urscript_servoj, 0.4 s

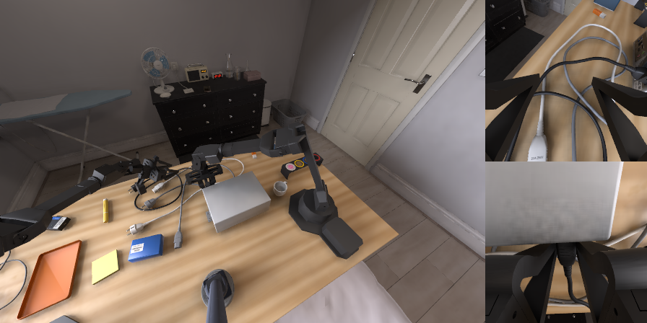R joints 50 29 82 2 71 53, 358 -100 54, -4 1 -100, 5 100 1, 19. L joints 36 38 74 58 39 110, 507 15 92, 17 -78 -61, -94 -31 14, 66. Camera -89 -38 669, 61 -33 -72, -47 -88 0
servoj([0.8781, 0.5025, 1.4237, 0.0383, 1.2316, 0.9176]) # right
rq_move(181) # right
servoj([0.6229, 0.6589, 1.2982, 1.0049, 0.6845, 1.9264]) # left
rq_move(0) # left

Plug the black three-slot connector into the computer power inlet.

servoj([0.8847, 0.4955, 1.4355, 0.0400, 1.2286, 0.9215]) # right
rq_move(199) # right
